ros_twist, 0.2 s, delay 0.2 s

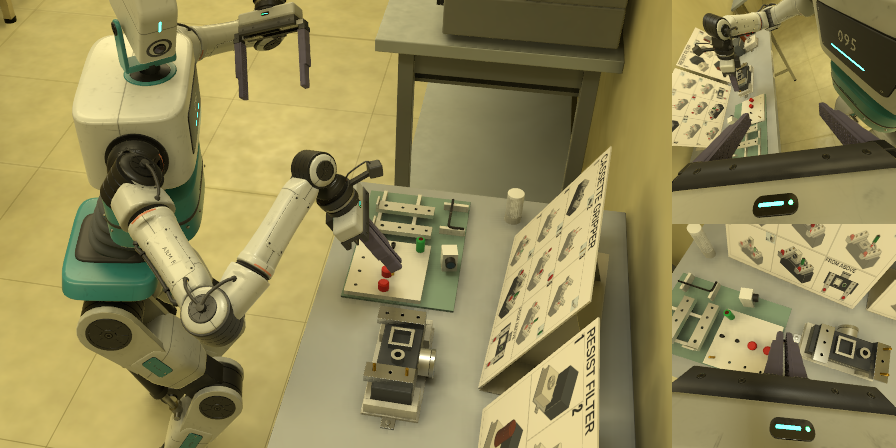R 515 -316 110, 54 -4 -84, -7 -100 0, 4. L 303 60 261, 1 -78 -63, -92 25 -32, 128. Base. Camera 368 -1552 1269, 3 76 -65, 100 -5 -2

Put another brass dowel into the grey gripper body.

right_twist: {linear: {x: 0.065, y: -0.168, z: -0.004}, angular: {x: -0.04, y: 0.01, z: -0.21}}
right_gripper: {position: 0.000}
left_twist: {linear: {x: 0.000, y: 0.000, z: 0.000}, angular: {x: 0.00, y: 0.00, z: 0.00}}
left_gripper: {position: 0.128}
cmd_vel: {linear: {x: 0.000, y: 0.000}, angular: {z: 0.00}}
